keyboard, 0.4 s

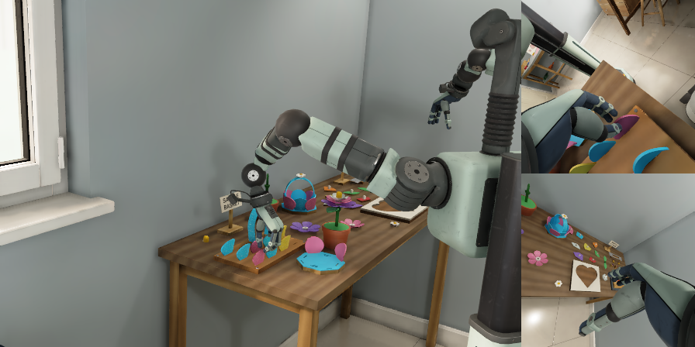R 592 262 1809, 0 100 0, -28 0 96, 81, tips 13 -10 103, 18 89 104, 3 90 105, -11 90 102. L 38 584 1481, -19 97 12, -81 -23 54, 11, tips 12 -28 105, 20 -51 105, 5 -51 105, -9 -34 55. Base. Camera 653, 1 24 97, 100 -5 0

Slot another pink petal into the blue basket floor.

L> a2 f13 w2 x11 thumb 0 -7 0 index 0 8 0 middle 0 7 0
